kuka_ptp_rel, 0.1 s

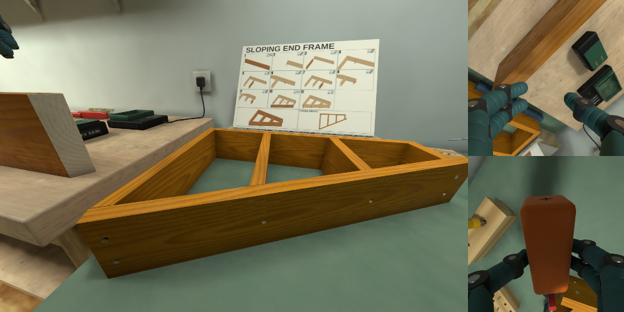R joints 98 112 -88 106 -85 88 74, 359 -549 195, -6 -20 -98, -51 85 -14, 35, tips 0 -24 143, 12 28 147, -12 28 147. L joints 129 98 -101 113 -81 76 70, 481 353 290, 35 1 -94, 82 49 31, 44, tips 0 31 145, 12 -30 147, -12 -30 147. Torso joints 456. Base. Head 0 25. Camera 199 0 233, 91 0 -42, 0 -100 0

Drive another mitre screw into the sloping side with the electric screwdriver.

R: PTP_REL {A1 4.18, A2 4.60, A3 -5.95, A4 3.68, A5 1.28, A6 -3.39, A7 1.19}
R: GRIP(20.4)
L: PTP_REL {A1 -0.16, A2 -0.11, A3 -0.11, A4 -0.04, A5 -0.03, A6 -0.14, A7 0.02}
L: GRIP(43.4)
